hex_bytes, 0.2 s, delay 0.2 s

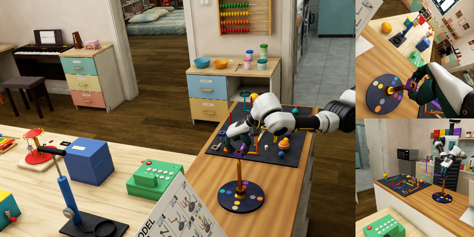R 131 681 990, 5 99 11, -90 -1 44, 26, tips 14 26 124, 24 67 125, 6 67 125, -10 43 56, -22 42 51. Base. Camera 894, -6 46 88, 99 13 0

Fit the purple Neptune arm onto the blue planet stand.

8188008B07F67FC80EE29800800800800800800800800800800800800800800800800800800
